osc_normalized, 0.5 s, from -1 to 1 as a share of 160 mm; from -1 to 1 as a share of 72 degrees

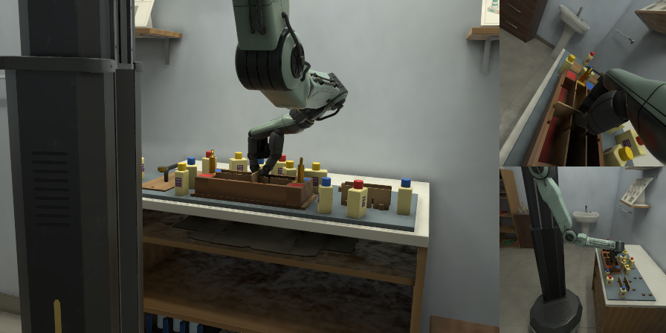R 150 502 79, -15 8 -99, -85 51 17, 0, tips 20 48 148, 22 65 150, 8 54 76, -13 52 67. Base. Camera 113 -706 327, 1 98 -19, 100 0 3

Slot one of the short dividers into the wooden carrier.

[0.003, 0.000, -0.066, -0.001, 0.002, 0.001, 1.00, -0.002, -0.065, 0.019, -0.010, 0.066, 0.022, 0.000, 0.000, 0.000, 0.000, 0.000, 0.000, 0.000, 0.000, 0.000]
